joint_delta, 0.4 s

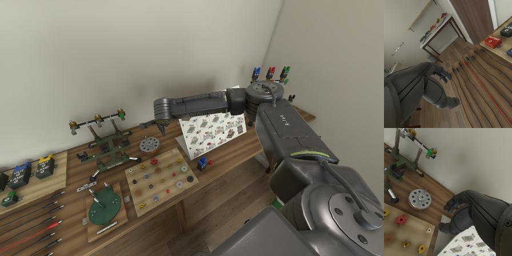R joints 90 41 -100 102 50 -71 81, 588 -159 1027, 1 0 -100, 98 -19 1, 30, tips 12 18 104, 20 61 105, 6 61 105, -8 34 56, -18 33 50. L joints 107 71 -125 61 66 -74 91, 469 685 1043, -1 0 -100, 8 -100 0, 44, tips 12 -11 105, 20 -67 105, 6 -68 105, -8 -34 55, -18 -33 50. Torso joints 802. Base. Head -30 43. Camera 126 -40 1477, 63 -37 -68, -51 -86 0

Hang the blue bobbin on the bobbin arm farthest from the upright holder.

R526694493633513521440499t500500500i500500500r500500500l500500499 L498498500496501502499501t500500500i500500500m500500500r500500500l500500500 B500500500
